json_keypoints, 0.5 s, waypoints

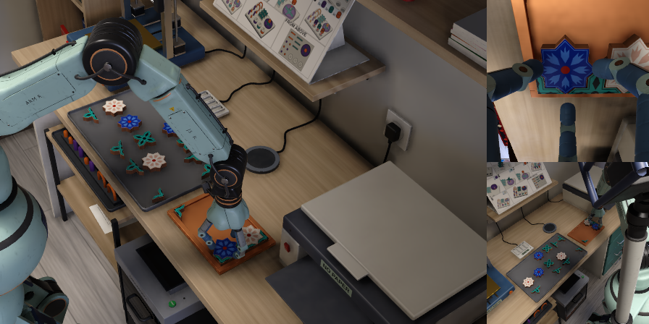R 405 -328 45, 0 0 -100, 87 -49 0, 55, tips 0 -35 146, 31 18 147, -31 18 147. Base. Camera -239 -1265 1372, 43 59 -68, 82 -57 3
{"arm": {"points": [404.3, -328.5, 164.6, 371.9, -310.1, 44.5, 437.4, -346.7, 44.7], "thumb": [0.0, -35.5, 146.4], "index": [30.8, 17.7, 146.5], "middle": [-30.8, 17.7, 146.6]}, "base": [0.0, 0.0, 0.000]}

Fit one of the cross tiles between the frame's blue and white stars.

{"arm": {"points": [470.7, -142.1, 183.6, 435.9, -137.3, 63.5, 506.2, -144.9, 63.6], "thumb": [0.0, -33.2, 146.4], "index": [28.5, 16.5, 146.3], "middle": [-29.2, 16.6, 146.6]}, "base": [-0.1, 0.1, 0.000]}
